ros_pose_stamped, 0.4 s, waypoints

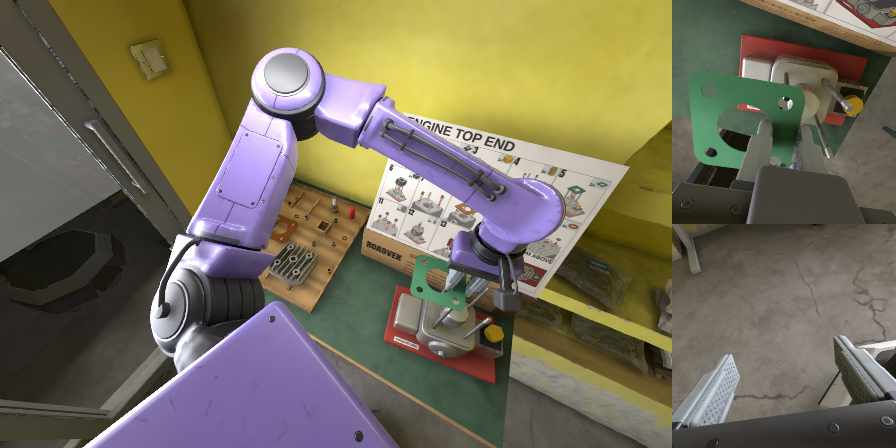R -101 -287 486, -82 0 -57, 0 100 0, 94. L 424 56 1050, 1 0 -100, 44 -90 0, 25. Base. Head 48 50. Camera 102 57 1488, 43 47 -77, 74 -68 0
right_pose: {position: {x: -0.1005, y: -0.2868, z: 0.4863}, orientation: {x: 0.001, y: -0.886, z: 0.000, w: 0.463}}
right_gripper: {position: 0.0940}
left_pose: {position: {x: 0.4237, y: 0.0559, z: 1.0498}, orientation: {x: 0.975, y: 0.224, z: 0.003, w: 0.001}}
left_gripper: {position: 0.0252}
base: {forward: 0.0000, left: 0.0000, turn_left: 0.000}
head: {pan: 0.829, tilt: 0.872}

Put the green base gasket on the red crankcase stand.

right_pose: {position: {x: -0.1008, y: -0.2869, z: 0.4862}, orientation: {x: 0.001, y: -0.886, z: -0.001, w: 0.464}}
left_pose: {position: {x: 0.4514, y: -0.0028, z: 1.0408}, orientation: {x: 0.975, y: 0.223, z: 0.003, w: 0.001}}
left_gripper: {position: 0.0205}
base: {forward: 0.0000, left: -0.0001, turn_left: 0.000}
